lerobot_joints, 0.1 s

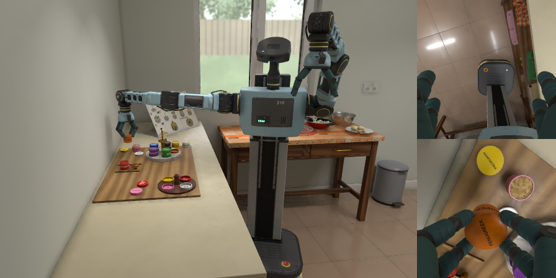R joints 104 65 84 49 81 88 -73, 56 -787 131, 0 -1 -100, -74 67 0, 28, tips 20 -22 129, 19 22 131, -19 22 130, -19 -24 130. L joints 145 2 -139 40 -25 111 -64, 498 116 454, 0 0 -100, 0 -100 0, 112, tips 19 66 131, 19 -66 131, -19 -66 131, -19 66 131. Torso joints 641. Base. Camera 1562 -68 605, -94 -16 -30, -17 99 0
{"right_j1.pos": 104.2, "right_j2.pos": 65.2, "right_j3.pos": 83.7, "right_j4.pos": 49.3, "right_j5.pos": 81.4, "right_j6.pos": 88.5, "right_j7.pos": -72.8, "right_grip.pos": 25, "right_thumb_x.pos": 19.8, "right_thumb_y.pos": -21.7, "right_thumb_z.pos": 129.5, "right_index_x.pos": 18.6, "right_index_y.pos": 22.1, "right_index_z.pos": 130.5, "right_middle_x.pos": -18.6, "right_middle_y.pos": 22.5, "right_middle_z.pos": 130.4, "right_ring_x.pos": -18.6, "right_ring_y.pos": -23.7, "right_ring_z.pos": 130.5, "left_j1.pos": 145.2, "left_j2.pos": 1.8, "left_j3.pos": -138.6, "left_j4.pos": 40.4, "left_j5.pos": -25.1, "left_j6.pos": 111.0, "left_j7.pos": -64.3, "left_grip.pos": 100, "left_thumb_x.pos": 18.6, "left_thumb_y.pos": 66.1, "left_thumb_z.pos": 131.0, "left_index_x.pos": 18.6, "left_index_y.pos": -66.1, "left_index_z.pos": 131.0, "left_middle_x.pos": -18.6, "left_middle_y.pos": -66.1, "left_middle_z.pos": 131.0, "left_ring_x.pos": -18.6, "left_ring_y.pos": 66.1, "left_ring_z.pos": 131.0, "t1.pos": 641.1, "forward.pos": 0.0, "left.pos": 0.0, "turn_left.pos": 0.0}

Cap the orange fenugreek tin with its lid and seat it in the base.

{"right_j1.pos": 107.4, "right_j2.pos": 58.1, "right_j3.pos": 70.0, "right_j4.pos": 61.6, "right_j5.pos": 84.5, "right_j6.pos": 98.4, "right_j7.pos": -52.8, "right_grip.pos": 11, "right_thumb_x.pos": 18.0, "right_thumb_y.pos": 14.9, "right_thumb_z.pos": 107.8, "right_index_x.pos": 18.6, "right_index_y.pos": -28.9, "right_index_z.pos": 89.5, "right_middle_x.pos": -18.6, "right_middle_y.pos": -28.8, "right_middle_z.pos": 89.3, "right_ring_x.pos": -18.6, "right_ring_y.pos": 28.0, "right_ring_z.pos": 89.6, "left_j1.pos": 145.3, "left_j2.pos": 1.9, "left_j3.pos": -138.6, "left_j4.pos": 40.9, "left_j5.pos": -25.1, "left_j6.pos": 110.7, "left_j7.pos": -64.1, "left_grip.pos": 100, "left_thumb_x.pos": 18.6, "left_thumb_y.pos": 66.1, "left_thumb_z.pos": 131.0, "left_index_x.pos": 18.6, "left_index_y.pos": -66.1, "left_index_z.pos": 131.0, "left_middle_x.pos": -18.6, "left_middle_y.pos": -66.1, "left_middle_z.pos": 131.0, "left_ring_x.pos": -18.6, "left_ring_y.pos": 66.1, "left_ring_z.pos": 131.0, "t1.pos": 642.0, "forward.pos": 0.0, "left.pos": -0.1, "turn_left.pos": 0.0}
